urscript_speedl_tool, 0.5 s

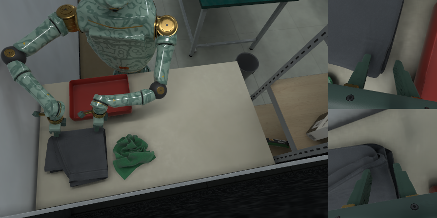R -512 1053 284, -29 92 -26, -18 21 96, 38. L -309 1057 319, -29 92 -26, -18 22 96, 40. Base. Camera 1136, 5 93 37, 100 -6 0

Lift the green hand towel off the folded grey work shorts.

speedl(in_tool([-0.007, -0.009, -0.095, -0.02, 0.01, -0.01]), a=5) # right
rq_move(158) # right
speedl(in_tool([-0.004, -0.011, -0.093, -0.03, 0.01, -0.01]), a=5) # left
rq_move(156) # left
set_base([0.000, 0.000, 0.000])
